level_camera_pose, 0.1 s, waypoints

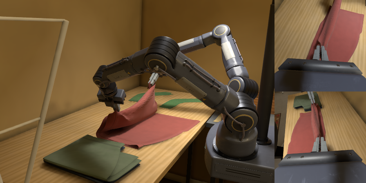R 85 311 1501, -44 67 -59, -80 1 60, 4. L -82 374 1216, 19 76 62, 96 0 -30, 4. Base. Camera 507, 1 23 97, 100 -3 0
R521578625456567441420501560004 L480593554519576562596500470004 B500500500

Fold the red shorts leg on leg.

R523579624456567441420500560000 L481594553519576562595500470000
